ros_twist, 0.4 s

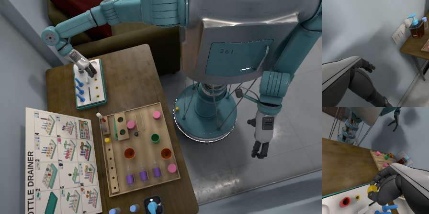R 31 -629 865, -1 1 -100, 65 76 0, 15, tips 14 33 124, 24 62 125, 5 63 125. L 408 37 975, 0 0 -100, -100 0 0, 96, tips 15 12 123, 21 -106 124, 4 -106 125. Base. Camera 593 -231 1717, -39 -6 -92, 1 100 -7

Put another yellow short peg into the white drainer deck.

right_twist: {linear: {x: -0.014, y: -0.004, z: -0.071}, angular: {x: -0.01, y: 0.01, z: 0.03}}
right_gripper: {position: 0.000}
right_thumb: {thumb_x: 0.000, thumb_y: 0.000, thumb_z: 0.000}
right_index: {index_x: 0.000, index_y: 0.000, index_z: 0.000}
right_middle: {middle_x: 0.000, middle_y: 0.000, middle_z: 0.000}
left_twist: {linear: {x: 0.000, y: 0.000, z: 0.000}, angular: {x: 0.00, y: 0.00, z: 0.00}}
left_gripper: {position: 0.096}
left_thumb: {thumb_x: 0.000, thumb_y: 0.000, thumb_z: 0.000}
left_index: {index_x: 0.000, index_y: 0.000, index_z: 0.000}
left_middle: {middle_x: 0.000, middle_y: 0.000, middle_z: 0.000}
cmd_vel: {linear: {x: 0.000, y: 0.000}, angular: {z: 0.000}}
